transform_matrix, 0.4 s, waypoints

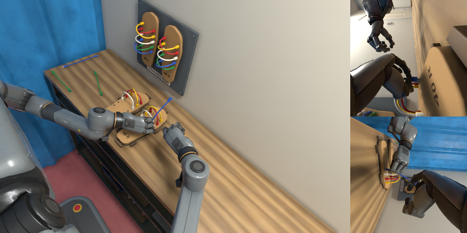R 562 -138 137, 76 41 -50, -30 91 30, 8, tips 17 29 108, 25 64 109, 6 44 75, -13 40 67. L 540 2 52, 86 8 -51, -27 91 -31, 0, tips 18 -38 108, 24 -51 109, 6 -45 63, -14 -43 56. Base. Camera 166 -424 779, 51 42 -75, 75 -65 15
right matrix: -0.577 -0.298 0.760 0.562 0.076 0.907 0.413 -0.138 -0.813 0.296 -0.501 0.137; gripper: 0.008; thumb: 0.017 0.029 0.108; index: 0.025 0.064 0.109; middle: 0.006 0.044 0.075; ring: -0.013 0.040 0.067
left matrix: -0.441 -0.267 0.857 0.540 -0.399 0.913 0.080 0.002 -0.804 -0.307 -0.510 0.052; gripper: 0.000; thumb: 0.018 -0.038 0.108; index: 0.024 -0.051 0.109; middle: 0.006 -0.045 0.063; ring: -0.014 -0.043 0.056
base: 0.000 0.000 0.000

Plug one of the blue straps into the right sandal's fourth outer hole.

right matrix: -0.577 -0.298 0.760 0.562 0.076 0.907 0.413 -0.137 -0.813 0.296 -0.501 0.137; gripper: 0.009; thumb: 0.017 0.028 0.108; index: 0.026 0.064 0.109
left matrix: -0.470 -0.277 0.838 0.535 -0.397 0.914 0.080 0.004 -0.789 -0.296 -0.539 0.045; thumb: 0.023 -0.066 0.088; index: 0.022 -0.026 0.087; middle: 0.006 -0.045 0.062
